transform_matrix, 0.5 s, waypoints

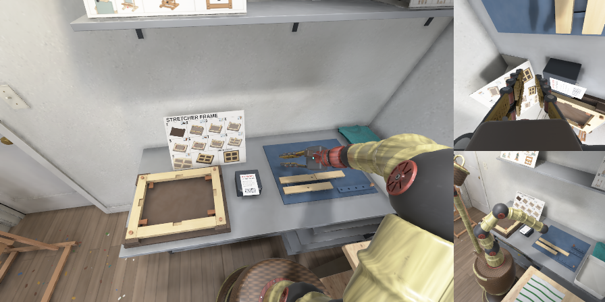R 552 -83 984, 48 55 -68, -85 11 -52, 23. Base. Camera 53 189 1613, 66 0 -75, -1 -100 0
matrix: 0.208 -0.850 0.484 0.552 -0.831 0.108 0.546 -0.083 -0.517 -0.515 -0.684 0.984; gripper: 0.023
base: 0.000 0.000 0.000

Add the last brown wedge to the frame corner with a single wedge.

matrix: -0.225 -0.660 0.717 0.602 -0.650 0.650 0.394 -0.222 -0.726 -0.377 -0.574 0.977; gripper: 0.022
base: 0.000 -0.001 0.000
